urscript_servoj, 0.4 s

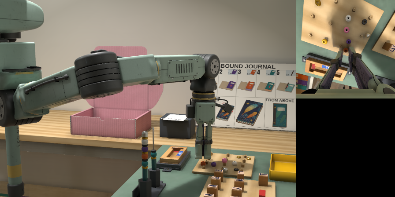R joints 32 107 -89 97 -73 90 45, 717 161 50, 0 0 -100, 35 -94 0, 17. Torso joints 569. Camera 898 -979 369, -28 95 -14, 96 29 0
servoj([0.5552, 1.8607, -1.5472, 1.6952, -1.2792, 1.5632, 0.7837])
rq_move(219)
set_torso([0.569])

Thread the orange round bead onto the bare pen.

servoj([0.5526, 1.8544, -1.5568, 1.6898, -1.2861, 1.5558, 0.7951])
